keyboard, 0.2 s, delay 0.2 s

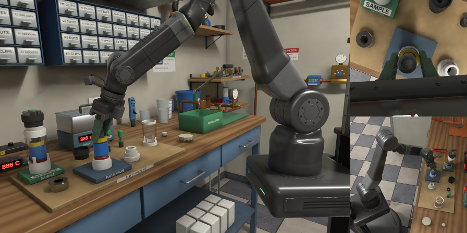R -237 192 708, -39 91 11, 25 -1 97, 39. Base. Camera 321, -1 19 98, 100 3 0

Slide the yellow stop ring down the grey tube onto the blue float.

> s1 z13
